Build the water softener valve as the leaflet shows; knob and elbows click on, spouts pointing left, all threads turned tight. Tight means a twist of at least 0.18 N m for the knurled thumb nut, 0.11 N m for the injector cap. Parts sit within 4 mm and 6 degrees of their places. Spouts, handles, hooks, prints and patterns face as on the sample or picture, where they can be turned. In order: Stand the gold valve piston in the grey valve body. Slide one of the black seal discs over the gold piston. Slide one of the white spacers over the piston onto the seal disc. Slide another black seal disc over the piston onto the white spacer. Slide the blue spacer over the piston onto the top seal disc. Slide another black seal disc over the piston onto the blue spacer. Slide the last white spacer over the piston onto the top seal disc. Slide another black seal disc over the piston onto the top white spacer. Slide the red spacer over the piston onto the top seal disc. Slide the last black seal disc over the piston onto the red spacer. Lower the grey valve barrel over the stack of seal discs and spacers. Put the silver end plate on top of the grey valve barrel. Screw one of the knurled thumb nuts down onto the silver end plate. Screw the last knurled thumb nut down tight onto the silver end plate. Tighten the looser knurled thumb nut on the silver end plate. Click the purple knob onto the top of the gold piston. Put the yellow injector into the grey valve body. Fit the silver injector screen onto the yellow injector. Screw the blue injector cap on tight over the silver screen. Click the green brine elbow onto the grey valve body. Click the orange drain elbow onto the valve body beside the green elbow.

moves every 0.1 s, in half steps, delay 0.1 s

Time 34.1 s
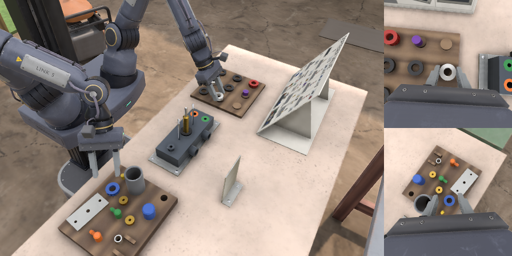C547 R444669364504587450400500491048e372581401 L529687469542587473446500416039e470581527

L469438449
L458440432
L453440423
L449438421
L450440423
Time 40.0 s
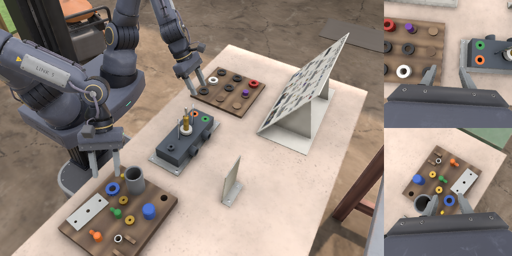C547 R444669364504587450400500491048e372580401 L512679472542587473446500416055e456576539

L523510550
L511516528
L502516511
hold
hold
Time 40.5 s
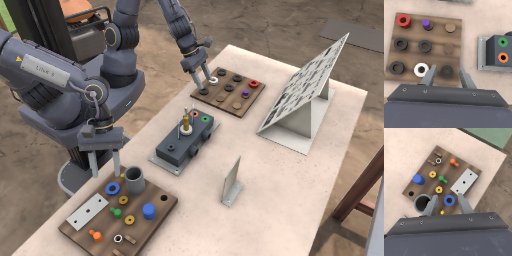C547 R444669364504587450400500491048e372581401 L516683481542587473446500416055e456577540

L498498501
hold
L499504503
L501516502
L501526502
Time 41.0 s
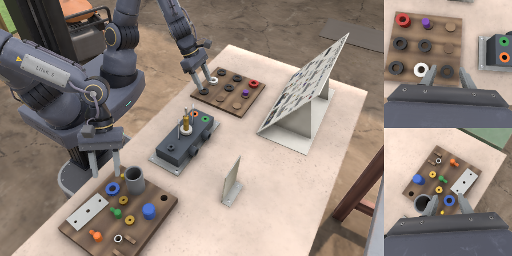C547 R444669364504587450400500491048e372580401 L516684481542587473446500416055e458577539

L498532501
L498528501
L498522501
L498514501
hold
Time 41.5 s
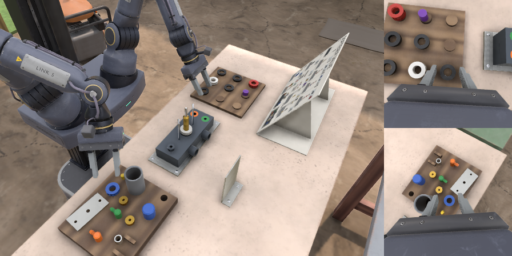C547 R444669364504587450400500491048e372580401 L516691481542587473446500416055e461577533

hold
hold
L498498501500500500473
hold
hold
hold
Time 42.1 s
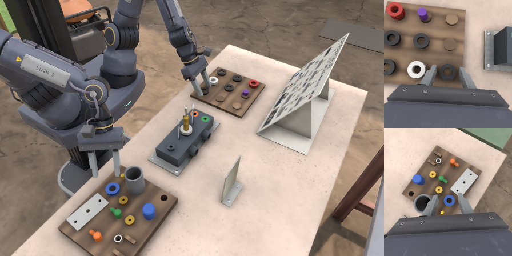C547 R444669364504587450400500491048e372580401 L516691481542587473446500416055e462577532

hold
hold
hold
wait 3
L500480500
L498460497
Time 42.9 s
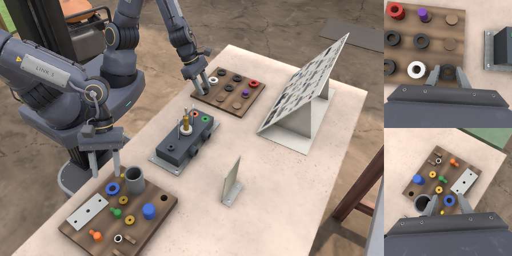C547 R444669364504587450400500491048e372580401 L516691481542587473446500416039e462577532

L495446484
L489442464
L480442437
L473446418
L472448409
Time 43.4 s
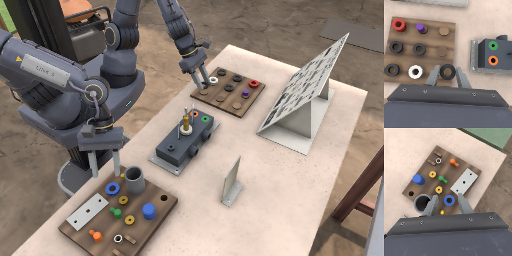C547 R444669364504587450400500491048e372581401 L514678473542587473446500416039e457576538

L472448406
L472446406
L472446406
L473448408e506500443
L472448406
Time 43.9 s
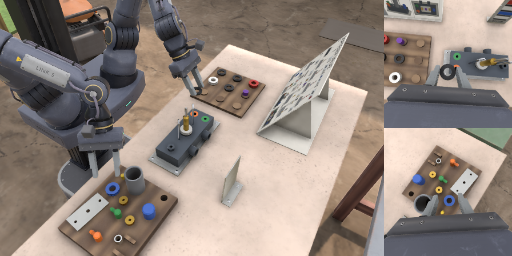C547 R444669364504587450400500491048e372580401 L507664447542587473446500416039e459576529

L473448408
L475452414
L478464426
L482480443
L491502468
